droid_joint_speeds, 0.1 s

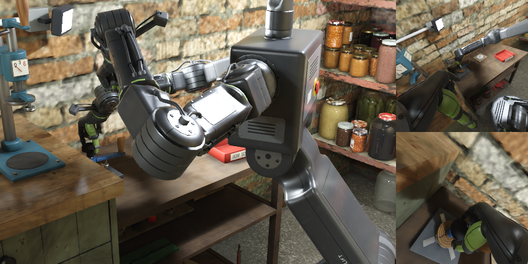R joints 66 11 -76 64 28 -81 83, 630 -80 111, 1 1 -100, 88 -48 0, 38, tips 15 11 124, 14 83 126, 7 43 74, -10 40 66, -21 40 59. L joints 67 88 -34 132 123 -75 16, 289 227 409, -20 -26 -95, -77 64 -1, 72, tips 15 12 123, 15 -106 124, 6 -44 74, -10 -40 66, -21 -39 60. Torso joints 403. Base. Camera -222 1167 750, 33 -87 -37, -93 -36 1

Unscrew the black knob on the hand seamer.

[0.03, -0.25, 0.08, -0.39, -0.07, -0.26, 0.36, 0.76, 0.000, 0.054, 0.000, 0.005, -0.055, 0.000, 0.000, 0.000, 0.000, 0.000, 0.000, 0.000, -0.003, -0.010, 0.009, 0.01, -0.03, 0.01, 0.01, -0.02, -0.01, 0.04, 0.25, 0.000, 0.000, 0.000, 0.000, 0.000, 0.000, 0.000, 0.000, 0.000, 0.000, 0.000, 0.000, 0.000, 0.000, 0.000, 0.000, 0.000, 0.000, 0.00]
